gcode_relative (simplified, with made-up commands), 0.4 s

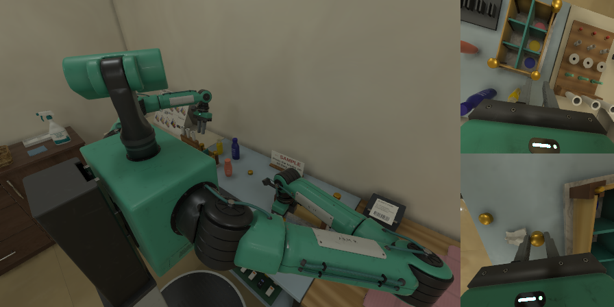R 414 -198 72, 0 1 -100, 100 10 0, 29. L 559 469 184, -31 -3 -95, -9 100 0, 24. Base. Camera -91 -458 772, 57 60 -56, 70 -71 -6

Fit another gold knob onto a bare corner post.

T1 G91 G1 X55.4 Y-66.0 Z35.8 A0.1 B-0.2 C0.0 S19.2
T2 G91 G1 X0.1 Y-0.4 Z0.1
